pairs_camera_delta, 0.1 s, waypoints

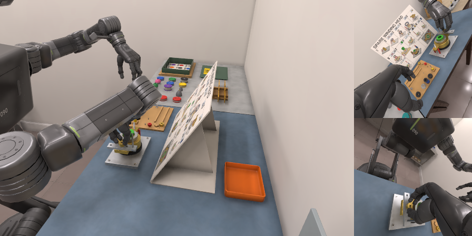R -173 70 760, 3 80 60, -83 -32 46, 14, tips 15 34 123, 24 63 125, 6 63 125, -10 40 64, -21 39 58. L -204 -170 1028, -3 87 50, -82 -31 48, 61, tips 15 -9 124, 24 -85 126, 6 -85 125, -10 -40 66, -21 -40 59. Base. Camera 533, 3 -87 -50

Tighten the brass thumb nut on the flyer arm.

R: position x=-1 y=+5 z=+3 rotation rx=-0.1 ry=+0.6 rz=+0.4 grip=+7 thumb thumb_x=+0 thumb_y=-6 thumb_z=+1 index index_x=+0 index_y=+1 index_z=+1 middle middle_x=+0 middle_y=+2 middle_z=+1 ring ring_x=+0 ring_y=+0 ring_z=+3 little little_x=+0 little_y=+0 little_z=+2 | L: position x=+0 y=+0 z=+0 rotation rx=-0.3 ry=+0.6 rz=+0.6 thumb thumb_x=+0 thumb_y=+0 thumb_z=+0 index index_x=+0 index_y=+0 index_z=+0 middle middle_x=+0 middle_y=+0 middle_z=+0 ring ring_x=+0 ring_y=+0 ring_z=-1 little little_x=-1 little_y=+0 little_z=-1 | base forward=+0 left=+0 turn_left=+0.0
